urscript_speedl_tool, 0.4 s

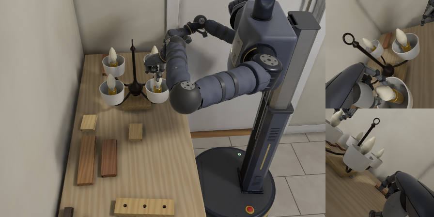R 33 932 1417, -48 85 -23, -77 -53 -36, 32, tips 15 14 124, 15 79 126, 6 44 74, -10 40 66, -21 39 60. L -20 830 1067, 1 100 0, 77 -1 -64, 4, tips -2 -33 124, 30 -58 126, 7 -45 70, -10 -42 61, -21 -41 56. Base. Camera 1894, 0 69 72, 100 0 0

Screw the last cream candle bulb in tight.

speedl(in_tool([0.000, 0.000, 0.000, 0.00, 0.00, 0.00]), a=5) # right
rq_move(170) # right
set_thumb([0.000, 0.000, 0.000]) # right
set_index([0.000, 0.000, 0.000]) # right
set_middle([0.000, 0.000, 0.000]) # right
set_ring([0.000, 0.000, 0.000]) # right
set_little([0.000, 0.000, 0.000]) # right
speedl(in_tool([0.000, 0.000, 0.000, 0.00, 0.00, 0.00]), a=5) # left
rq_move(203) # left
set_thumb([0.034, 0.025, 0.000]) # left
set_index([-0.034, -0.022, 0.000]) # left
set_middle([0.000, 0.000, 0.000]) # left
set_ring([0.000, 0.000, 0.000]) # left
set_little([0.000, 0.000, 0.000]) # left
set_base([0.000, 0.000, 0.000])
